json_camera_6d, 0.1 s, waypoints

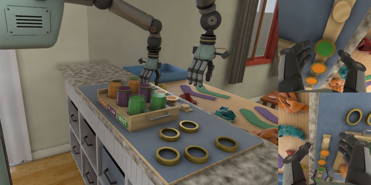R 261 -53 874, -4 94 33, -73 20 -66, 79, tips 0 -49 145, 23 47 147, 0 48 147, -23 47 147. L 66 -47 1173, -6 95 32, 70 -19 69, 76, tips 0 48 145, 23 -46 147, 0 -46 147, -23 -46 147. Camera 399, 4 -94 -34
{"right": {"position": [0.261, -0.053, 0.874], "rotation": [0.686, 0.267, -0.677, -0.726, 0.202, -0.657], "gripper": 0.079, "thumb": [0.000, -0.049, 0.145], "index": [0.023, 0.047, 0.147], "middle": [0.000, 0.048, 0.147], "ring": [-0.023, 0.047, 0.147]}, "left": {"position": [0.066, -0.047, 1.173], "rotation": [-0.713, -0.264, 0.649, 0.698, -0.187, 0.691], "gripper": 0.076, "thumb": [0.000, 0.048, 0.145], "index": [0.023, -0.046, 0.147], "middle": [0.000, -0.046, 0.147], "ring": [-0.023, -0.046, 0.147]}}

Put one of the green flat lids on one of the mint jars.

{"right": {"position": [0.261, -0.052, 0.874], "rotation": [0.686, 0.267, -0.677, -0.727, 0.202, -0.657], "gripper": 0.080, "thumb": [0.000, -0.050, 0.145], "index": [0.023, 0.047, 0.147], "middle": [0.000, 0.048, 0.147], "ring": [-0.023, 0.048, 0.147]}, "left": {"position": [0.066, -0.041, 1.176], "rotation": [-0.713, -0.265, 0.649, 0.698, -0.186, 0.691], "gripper": 0.064, "thumb": [0.000, 0.040, 0.145], "index": [0.023, -0.038, 0.147], "middle": [0.000, -0.039, 0.147], "ring": [-0.023, -0.038, 0.147]}}
